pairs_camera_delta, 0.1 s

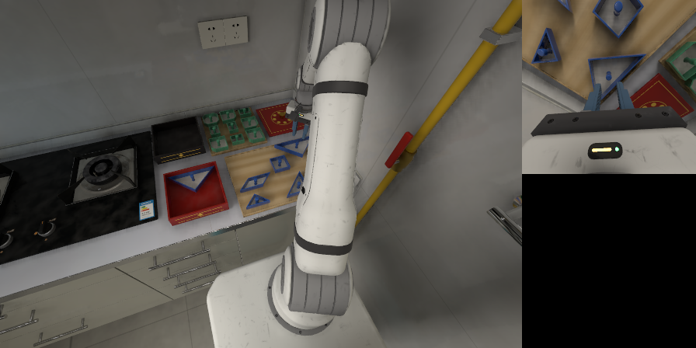R 145 -151 873, 0 59 81, -90 -35 26, 28. Base. Camera 688, 0 -60 -80

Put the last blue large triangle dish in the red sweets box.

position x=-3 y=+15 z=+13 | base forward=+0 left=+0 turn_left=+0.0
